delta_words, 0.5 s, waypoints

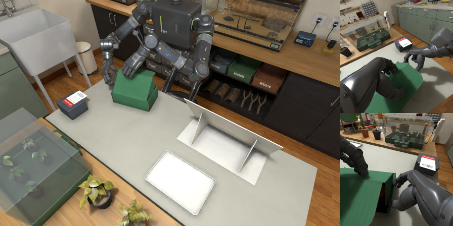R -316 767 941, 49 84 -23, -51 5 -86, 41, tips 16 18 124, 23 74 125, 6 75 125, -10 40 66, -22 39 59. L -220 682 937, -26 93 27, 68 -2 73, 58, tips 16 -10 124, 21 -83 125, 4 -83 125, -12 -84 121, -27 -86 109. Base. Camera 1660, 1 75 67, 100 -1 0

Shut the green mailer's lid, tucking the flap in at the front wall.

R right 3 down 10 near 1 tipleft 1 close 4t493504499i500499500m500501500r500499500l500500500 L left 4 down 9 away 5 tipnear 9 ccw 4 tipleft 4 open 1t499500500i500500500m500500500r500500500l500501500 B500500500
